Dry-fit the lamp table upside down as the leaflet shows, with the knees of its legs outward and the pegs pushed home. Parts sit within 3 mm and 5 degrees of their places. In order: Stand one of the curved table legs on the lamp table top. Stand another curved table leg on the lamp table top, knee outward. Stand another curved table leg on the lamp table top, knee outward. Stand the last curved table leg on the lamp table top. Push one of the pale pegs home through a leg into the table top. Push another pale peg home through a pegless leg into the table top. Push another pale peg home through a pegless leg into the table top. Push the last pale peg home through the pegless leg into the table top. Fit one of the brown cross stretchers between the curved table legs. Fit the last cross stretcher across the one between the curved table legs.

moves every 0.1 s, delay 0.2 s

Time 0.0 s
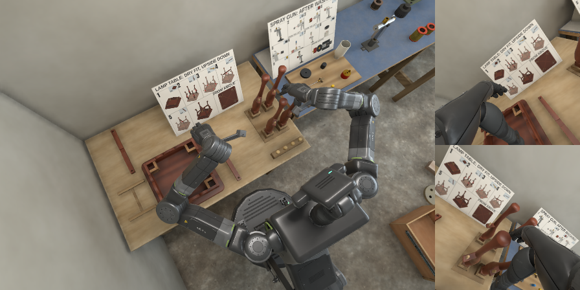C571 R574723369500600500454500589096t515488623i521606624m504606625r487607622l472604602e649719363 L490725330500600500547500412096t515512623i521394624m504394625r487393622l472396602e458726265

R501499499 L501499499
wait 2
R500499499 L500499499
L497498502501501499500
L487497509502502495500e495496488
L477496517503504490500e492491480
L469494523504505486500e493495483
L465493527504506484500e498502495
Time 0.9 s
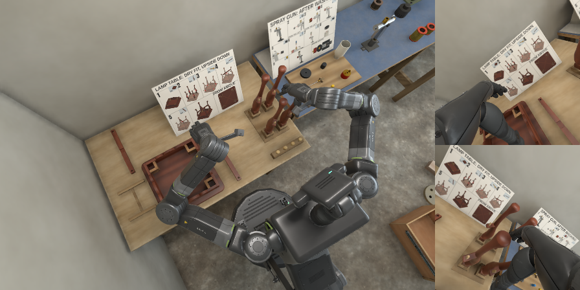C571 R574723369500600500453500589096t515488623i521606624m504606625r487607622l472604602e649719363 L486724333505600501545499411096t515512623i521394624m504394625r487393622l472396602e456724260

L464494529504506484500e502505505
L465494529504506484500e504502510
L465494528504506484500e507499517
L466493528504506485500e510494523
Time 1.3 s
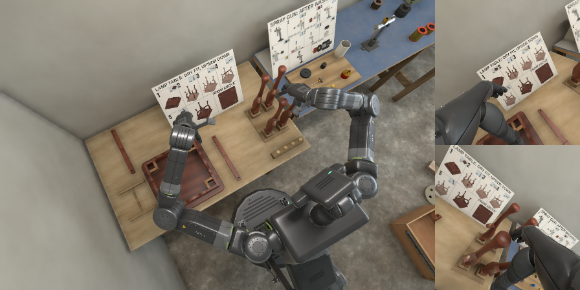C571 R574723369500600500453500589096t515488623i521606624m504606625r487607622l472604602e649719363 L472722345528596504536494407096t515512623i521394624m504394625r487393622l472396602e456724261

L469495525503506486500
L476496520502504489500
L488497511501502494500
hold
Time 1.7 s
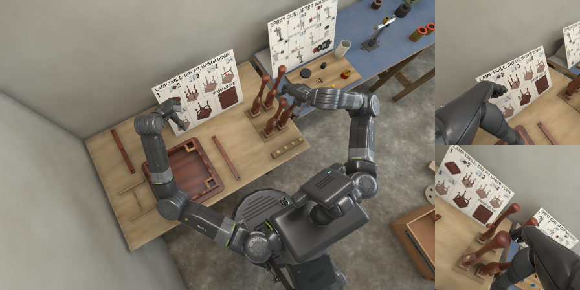C571 R574723369500600500454500589096t515488623i521606624m504606625r487607622l472604602e649719363 L459720356549587504525490404096t515512623i521394624m504394625r487393622l472396602e461720271

L501498499
hold
R501497499 L501497499
R501490498e505486496 L501489498501500500500e507497506
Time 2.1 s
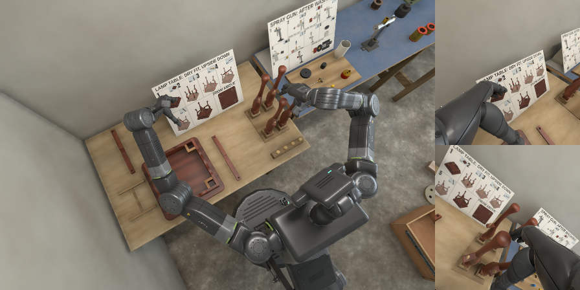C571 R574723369500600500453500589096t515488623i521606624m504606625r487607622l472604602e649719363 L457719358552585504524490403096t515512623i521394624m504394625r487393622l472396602e462719273

R501482498501500500500e510474492 L502480497e513490511
R502477498e510470491 L503476497e516483511
R502481499e508475492 L502482499e515483511
R500489501e505483495 L500491501e514488511
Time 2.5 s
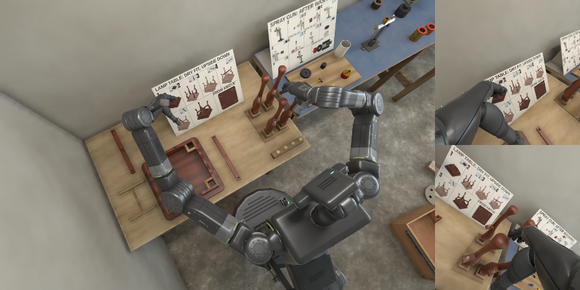C571 R574718369500600501453500588096t515488623i521606624m504606625r487607622l472604602e652710360 L457713358552585505524491403096t515512623i521394624m504394625r487393622l472396602e466715276

R499498502499500500500e503493497 L499500502e509497509
Le504501505
hold
hold
